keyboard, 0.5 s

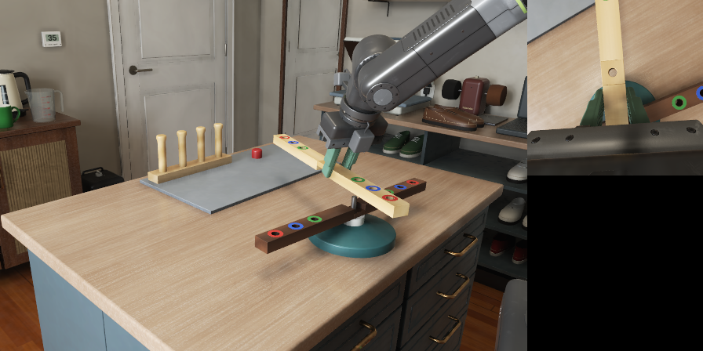R 146 277 833, -16 91 38, 92 0 39, 29. Base. Camera 397, 1 33 94, 100 -3 0

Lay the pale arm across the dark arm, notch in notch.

> d47 f8 s66 q16 x29
